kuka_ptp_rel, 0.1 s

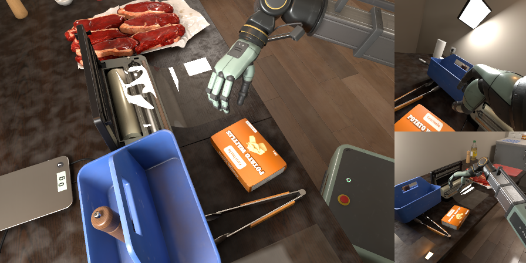R joints -12 105 92 87 50 -79 -50, 611 294 218, -6 36 -93, 38 87 31, 35, tips 15 22 125, 21 72 126, 4 72 125, -13 73 122. Torso joints 460. Camera 446 719 765, 31 -48 -82, -89 -44 -8

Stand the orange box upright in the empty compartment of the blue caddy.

PTP_REL {A1 0.37, A2 -2.05, A3 4.4, A4 4.4, A5 -1.32, A6 -1.88, A7 3.00}
GRIP(54.2)
SET_thumb({thumb_x 0.0, thumb_y -3.8, thumb_z 0.0})
SET_index({index_x 0.0, index_y 3.3, index_z 0.1})
SET_middle({middle_x 0.0, middle_y 3.4, middle_z 0.0})
SET_ring({ring_x 0.0, ring_y 3.6, ring_z 0.0})
